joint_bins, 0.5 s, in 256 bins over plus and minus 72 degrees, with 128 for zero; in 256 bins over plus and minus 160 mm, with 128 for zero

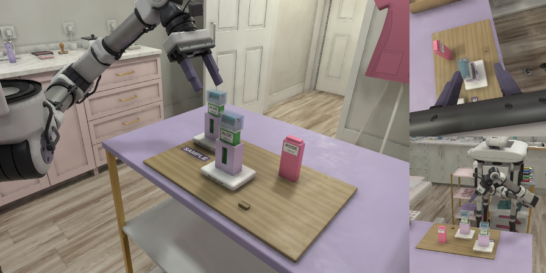R joints -58 89 50 114 57 91 21, 629 -76 270, 4 -61 -79, -100 -5 -1, 57. Torso joints 579. Camera 188 -542 453, 61 65 -45, 73 -68 1

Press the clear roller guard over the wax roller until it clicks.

done
